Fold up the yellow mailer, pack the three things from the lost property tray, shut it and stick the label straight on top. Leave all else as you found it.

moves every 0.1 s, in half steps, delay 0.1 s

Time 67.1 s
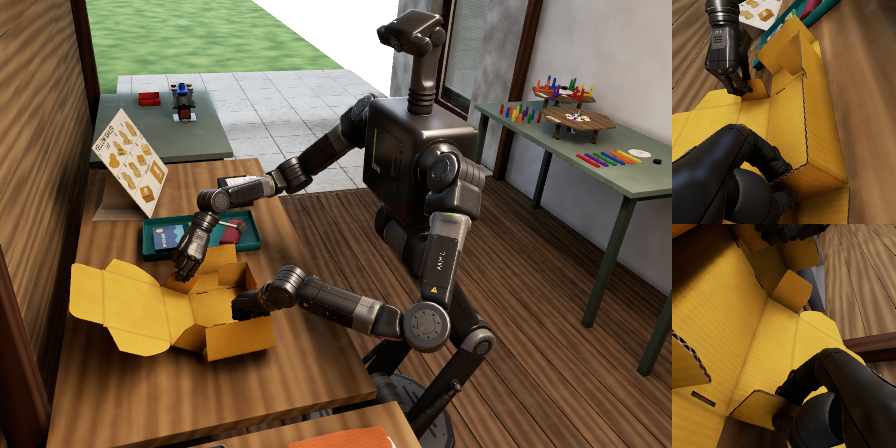C529 R407716552447583483518491402000t513540623i522551624m504554625r490541557l479540552e475677640 L459720506481598495568509427000t514461624i522450624m505447624r490457556l478458551e555678462

R534506515498500504500
R531508514502500493500
R532512516503500490500
R531516514503500490500
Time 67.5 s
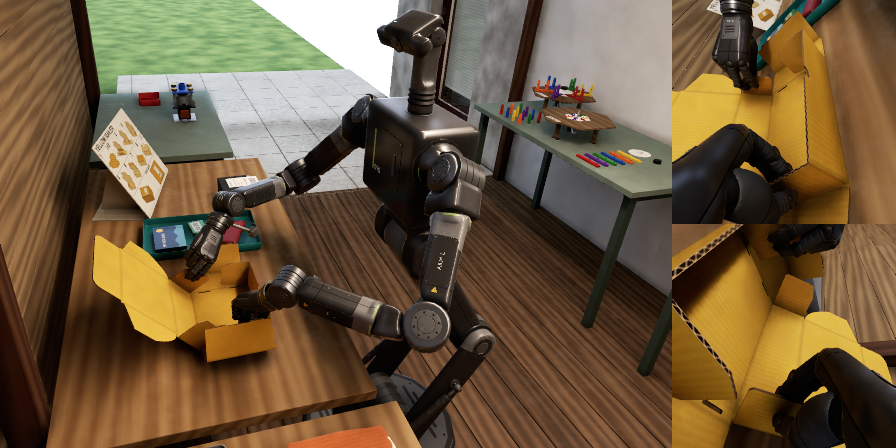C529 R413717554443580482518491402000t512540623i522551624m504554625r490542557l478541552e480680647 L459720506481598495568509427000t514461624i522450624m505447624r490457556l478458551e554678462

R531522514503498490500
R526528518508494491500
R518530521513488490500
R509526518514490492500t509523490i498487494m501487493r500501499
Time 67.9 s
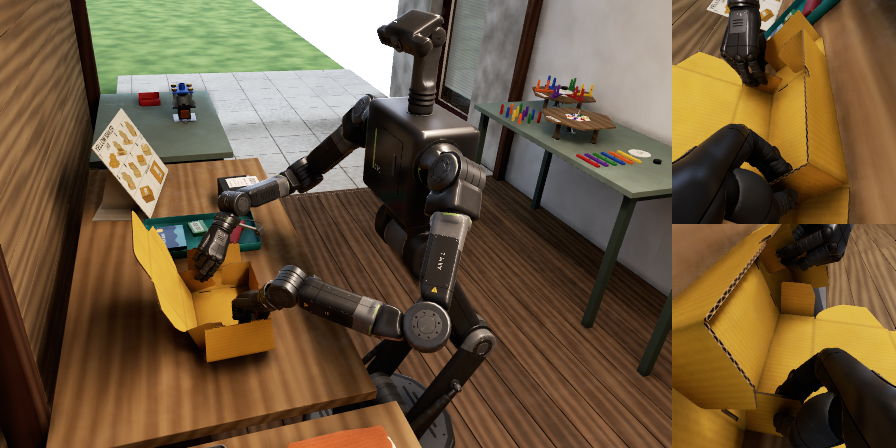C529 R418719556446582482520492402000t512541623i522552625m504553625r490542557l478541552e482681650 L459720506481598495568509427000t514461624i522450624m505447624r490457556l478458551e554678462

hold
R499520506 Lt512476489
hold
hold
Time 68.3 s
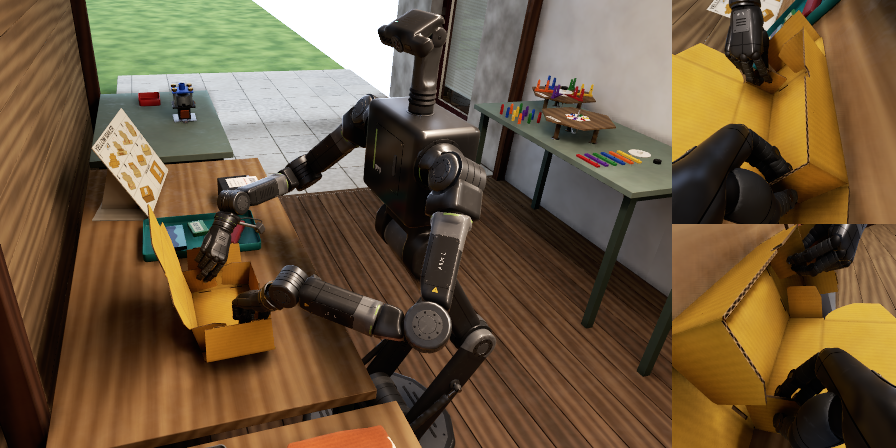C529 R419720557448584484523496403000t512540623i523552625m501552624r490543556l478541551e481679651 L459720506481598495568509427000t514461624i522450624m505447624r490457556l478458551e555678462

hold
R497518512502506499500
R499518518502510499500 L498508501
R502520519
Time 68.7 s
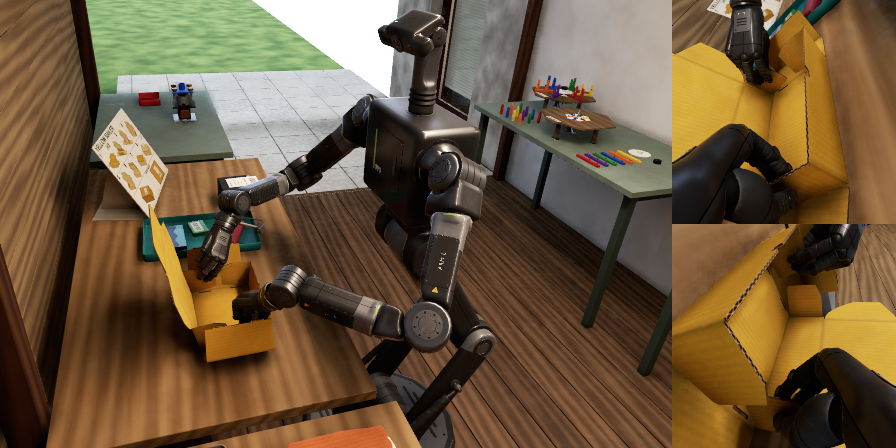C529 R419720558447583484521495402000t511540623i522552624m501553624r490543556l478541551e481679651 L459720506481598495568509427000t514461624i522450624m505447624r490457556l478458551e555678462

R502518513504504499500 L498508501
R505518506508496511500 L496508501
R507516502515486524500
R510514500515480534500
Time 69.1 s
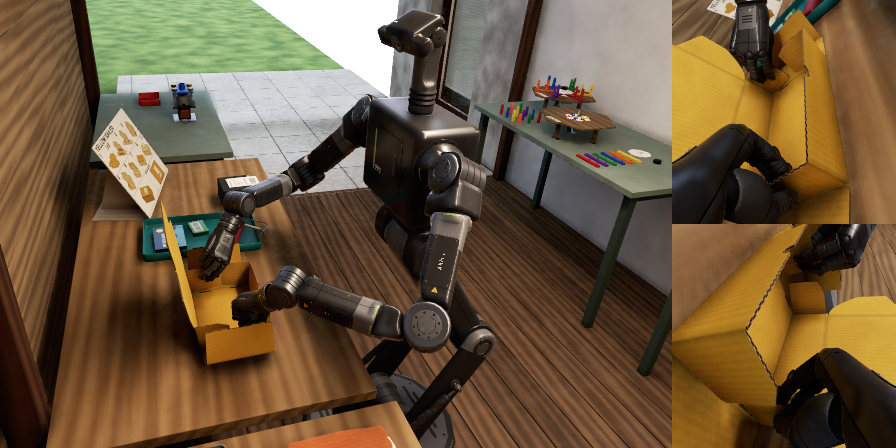C529 R421721559442580486522499402000t511540623i522551624m501553624r490543556l478541551e483680653 L459721506481598495568509427000t514461624i522450624m505447624r490457556l478458551e554678463

R510512497512478539500
R510512497506478541500t509526488i497487494m504490495
R509510498503480543500 L500506500
R506510501494484545500
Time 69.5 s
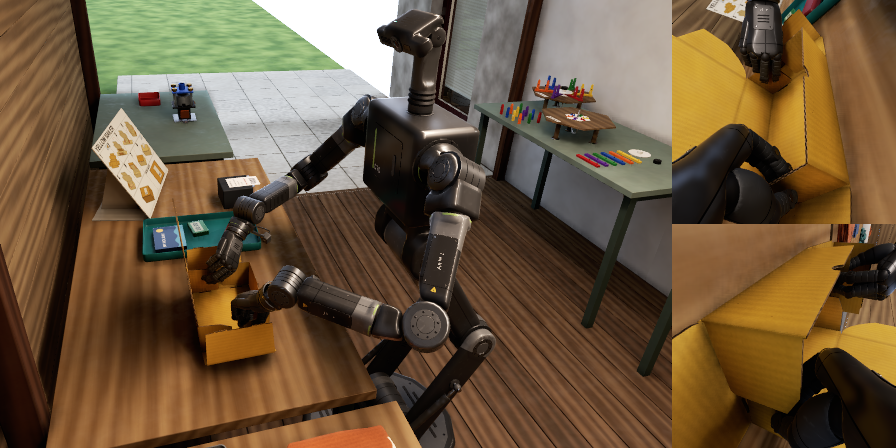C529 R422721558424563481534513407000t514539624i521553625m505550624r490543556l478541551e486681655 L458721506481598495568509427000t514461624i522450624m505447624r490457556l478458551e554678463

R507512502487488545500i500485493m499492496
R505510504489494531500t504525488m498493496
hold
hold
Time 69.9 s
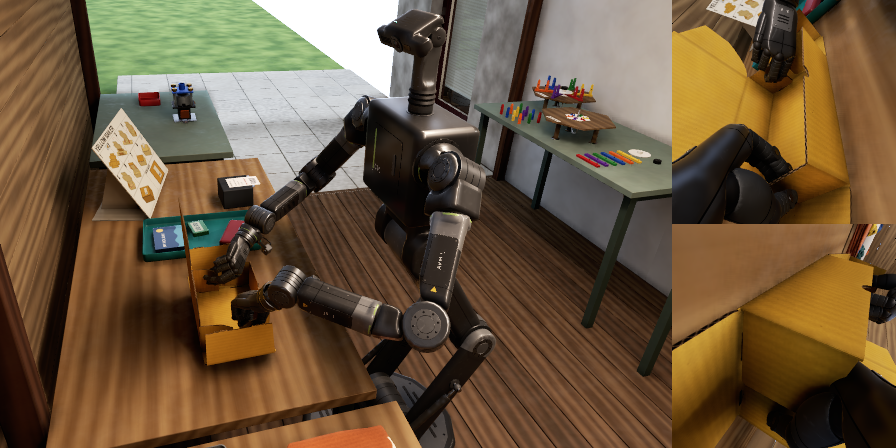C529 R422721558413541473536516408000t519538624i527552625m506549623r490543556l478541551e492683659 L458721506481598495568509427000t514461624i522450624m505447624r490457556l478458551e554678463

Rt499527488i492485493m499496498 Lt511476489
hold
Lt506487495i500504498m500509495
Lt501500500i500501500m500501500
Lt500501500i500499500m500499500
R501508502 Lt501501500i500498500m500498500
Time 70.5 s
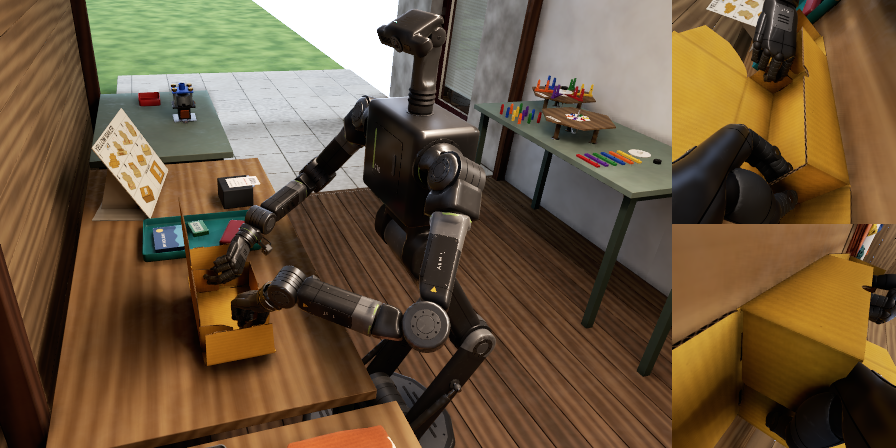C529 R422721558413541473536516408000t519537624i527551625m505548623r490543556l478541551e493683659 L458721506481598495568509427000t514462624i522450624m504447625r490457556l478458551e554678463

Lt501501500i500497500m500497500
Rt498528487i492485492m501497499 Lt501502500i500497500m500497500
Lt501509500i500489501m500490500r500500503l500501503
Lt501514500i501483501m501486500r500501504
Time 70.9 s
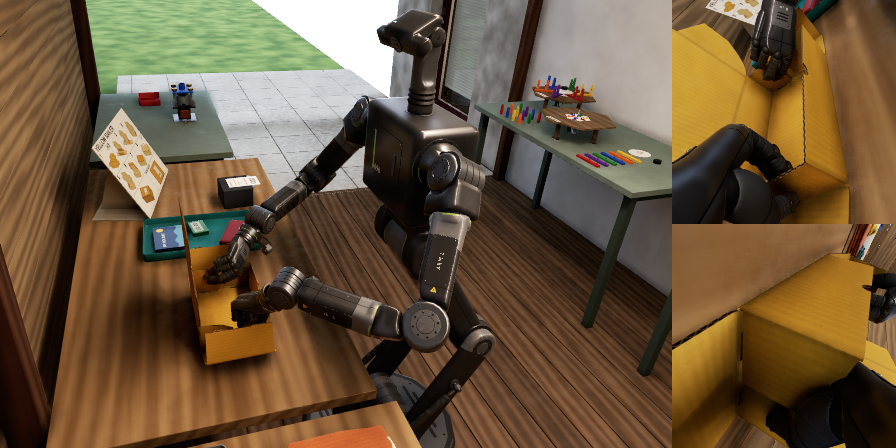C529 R422721558413541473536516408000t519537624i527551625m505548623r490543556l478541551e493683659 L458722506481598494568509427004t514464624i522447624m505444625r490457556l478458551e554678463

Rm500498499 Lt500514500i501482501m501485500r500502507l501502506
Li501487501m501490501r500501504l500501503
Lr500500504l501502504
Lm501498500r500500502l501501503
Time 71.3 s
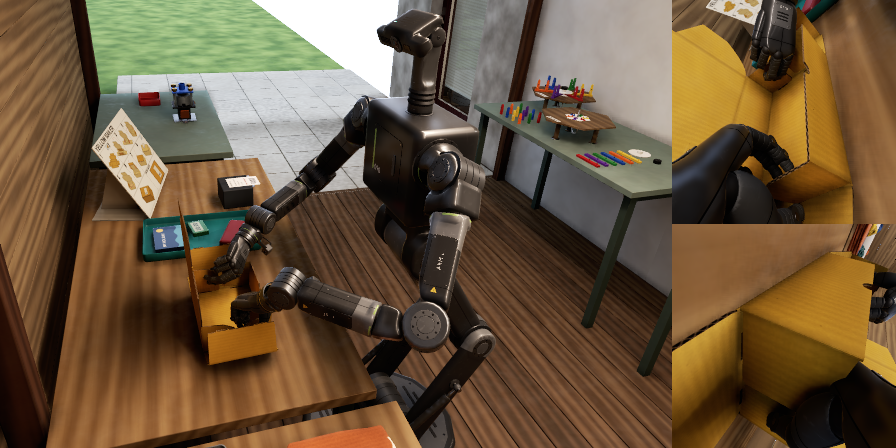C529 R422721558413541473536516408000t518538624i526551624m507549624r490543556l478541551e493683659 L458722506481598494568509427035t515479624i523429625m505428625r490459562l478460556e554678463

Lr500500502
Rt498528487i493484492m499499500 Lr500500502
Lr500500502l500500501
hold
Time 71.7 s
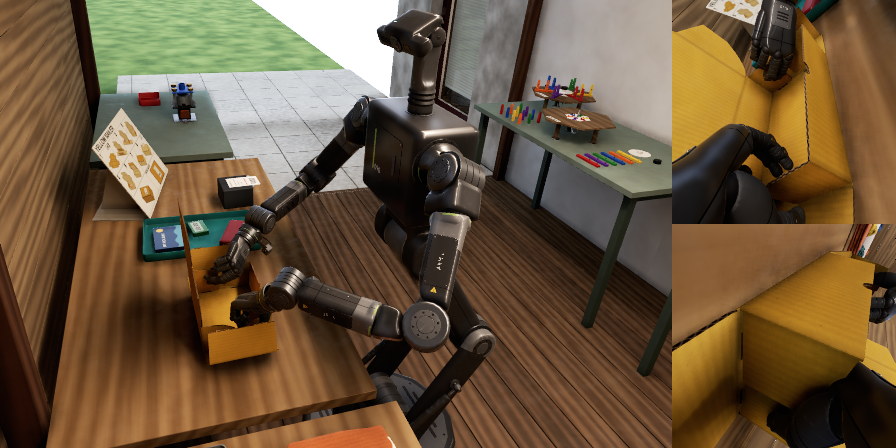C529 R422721558413541473537516408000t518538624i526551625m506549624r490543556l478541551e493683659 L458722506481598494568509427039t515480624i523426625m506426625r490459565l479461559e554678463

R500506503t498528487m500498499 L500476500r500501501
L500436500
L502402493
L506394485503498500500
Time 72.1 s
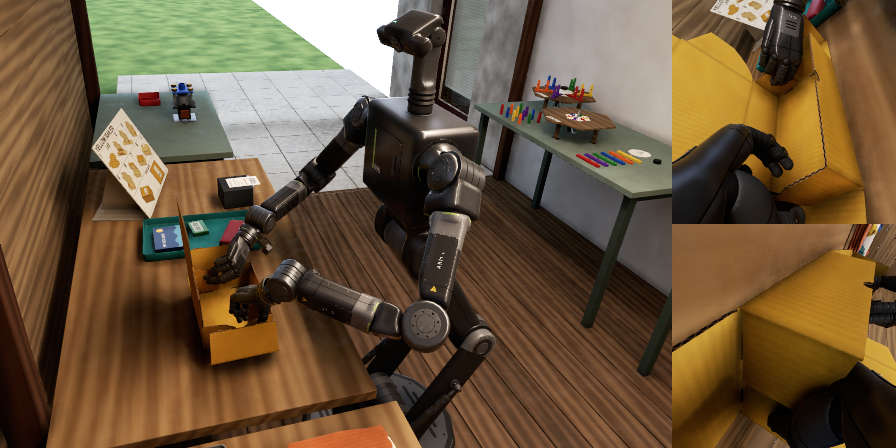C529 R422721558413541473537516408000t517538624i525551625m506550624r490543556l478541551e493683659 L458714505481598494568509427039t515480624i523426625m506426625r490460566l478461559e554677462

L513412460512496503500
L521440429525496504500
L528466401534494505500
L530478390536492505500
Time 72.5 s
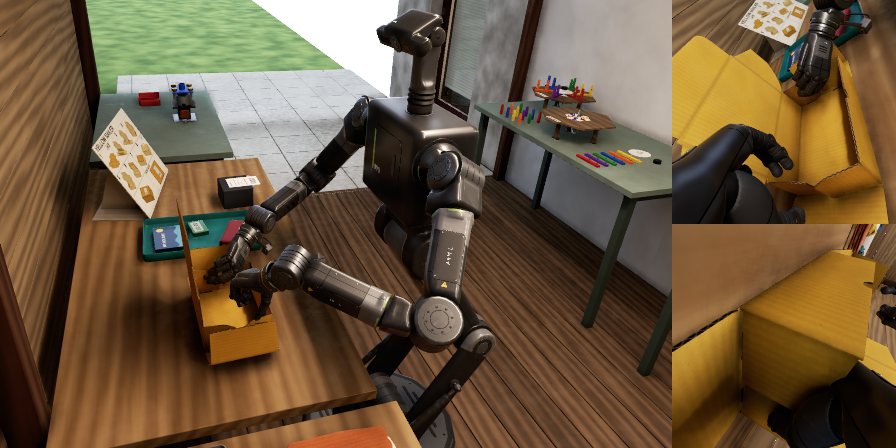C529 R422721558413541473537516408000t517538624i525551625m506550624r490543556l478541551e493683659 L461699496480598504570518430039t515480624i523426625m506426625r490460566l478461559e557670455

L524500399535492506500e557498492
L513534420535492506500
L499570453535492506500
L486592481535492506500
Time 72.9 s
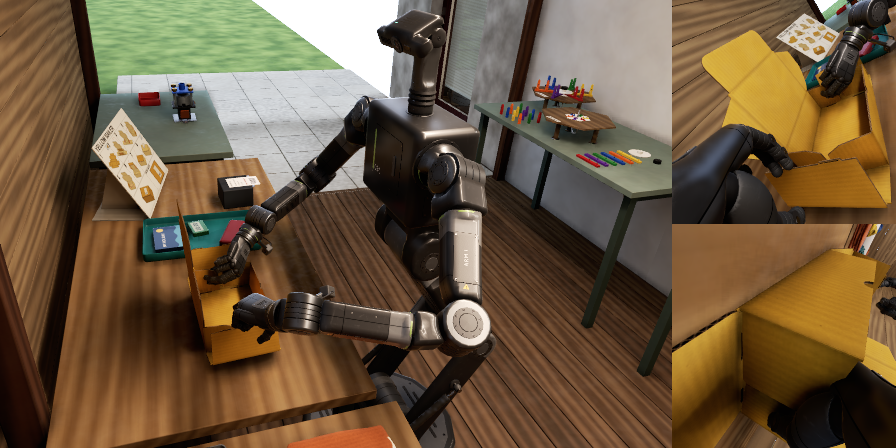C529 R422721558413541473537516408000t517538624i525551625m506550624r490543556l478541551e493684659 L464701478475593527572536441039t515480624i523426625m506426625r490460566l478461559e568669452

Rt497528487i494483491m500498499 L483582500528494504500
L489546506
hold
Rt499527487i497484492 L500498503500500500500
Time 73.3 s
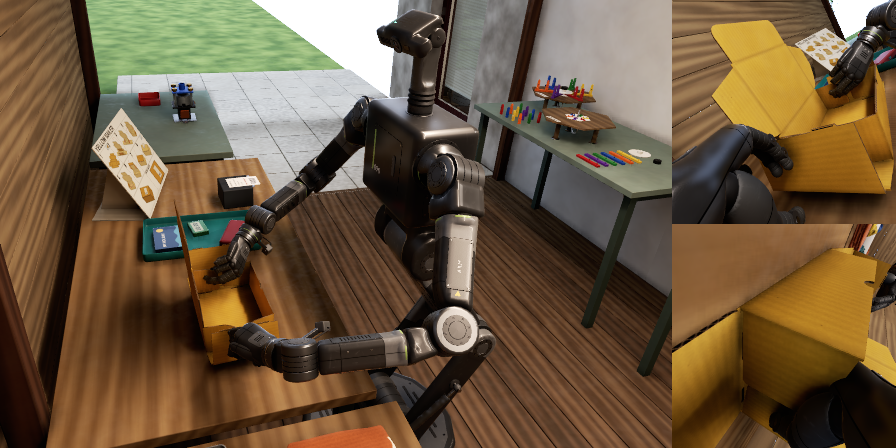C529 R422721558413541473537516408000t515539624i522552625m507551625r490543556l478541551e493684659 L462714478472587540573547450039t515480624i523426625m506426625r490460566l478461559e566678460

hold
L501498502
hold
L502500503
L505512516503502508500
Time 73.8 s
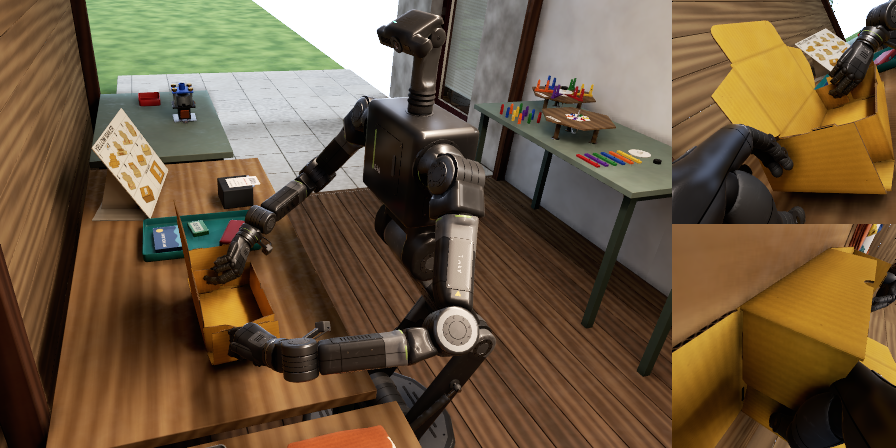C529 R422721558413541473537516408000t515539624i524552625m507551625r490543556l478541551e493684659 L462714478472587541573547450039t515480624i523426625m506426625r490460566l478461559e566678460

L510526530508504514500
L513534540510504517500
L512534539510506517500
L509528536506512525500
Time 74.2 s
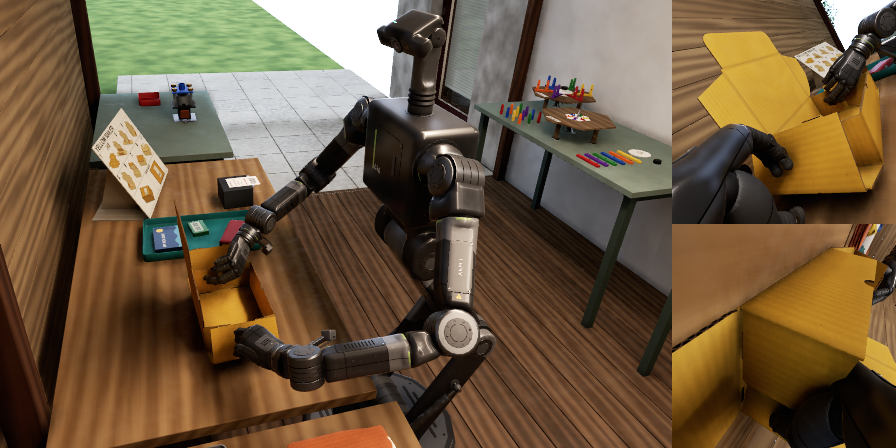C529 R422721558413541473537516408000t515539624i524552625m507551625r490543556l478541551e493684659 L464719484465582546568556452039t515480624i523426625m506426625r490460566l478461559e568682465

L504522532504518532500
L499500531502516529500i501500500
L493482533502514519500
L489468531502512513500i501499500
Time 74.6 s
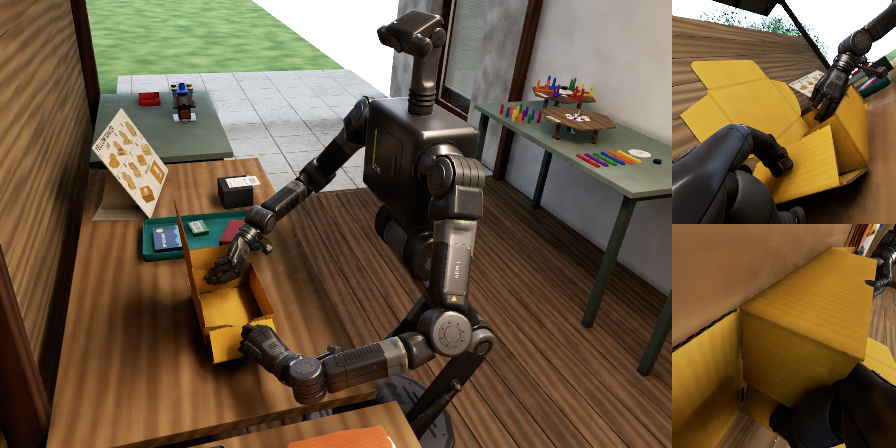C529 R423721558413541473537516408000t515539624i524552625m507551625r490543556l478541551e493684659 L464721490456573552551569448039t515480624i524426625m506426625r490460566l478461559e566688472

L489468531505512514500
L488472534506516511500
L489478536506520508500
L486482538505520504500
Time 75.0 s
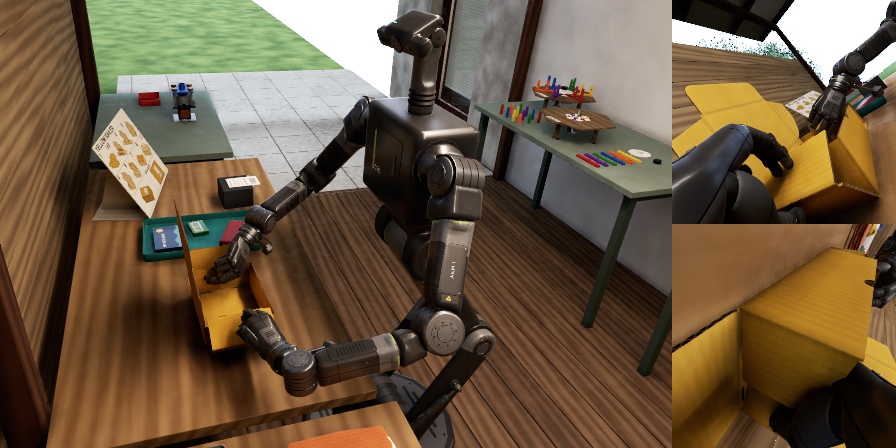C529 R423721558413541473537516408000t515539624i524552625m507551625r490543556l478541551e493684659 L462715497456567559540574446040t514481624i524425625m506426625r490460566l478461559e563689474

L483486538503514500500t501500501i500501500e471494502
L483490538495506496500
L485492536490502493500
L485496536480500487500t501498500
